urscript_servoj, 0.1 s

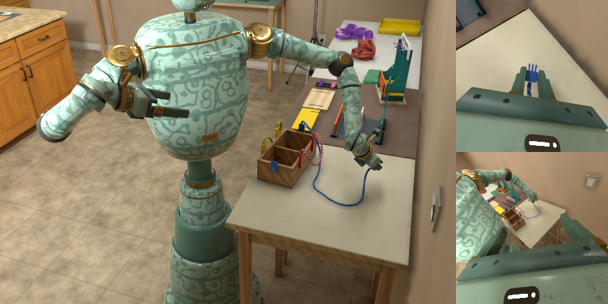R joints 63 54 -31 99 -78 100 -77, 412 -194 568, -7 93 -37, 100 8 0, 110. L joints 62 63 -110 80 71 -87 -25, 331 598 94, -12 67 -73, 99 0 -17, 24. Torso joints 529. Base. Camera 1411 -478 1068, -78 33 -53, 41 91 -3
servoj([1.0959, 0.9443, -0.5366, 1.7230, -1.3643, 1.7471, -1.3453]) # right
rq_move(0) # right
servoj([1.0863, 1.0969, -1.9242, 1.3930, 1.2453, -1.5266, -0.4380]) # left
rq_move(200) # left
set_torso([0.529])
set_base([0.000, 0.000, 0.0000])

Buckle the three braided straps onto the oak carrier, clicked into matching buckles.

servoj([1.1230, 1.1326, -1.9258, 1.5147, 1.3017, -1.6165, -0.5429]) # left
rq_move(255) # left
set_base([0.000, 0.000, 0.0001])
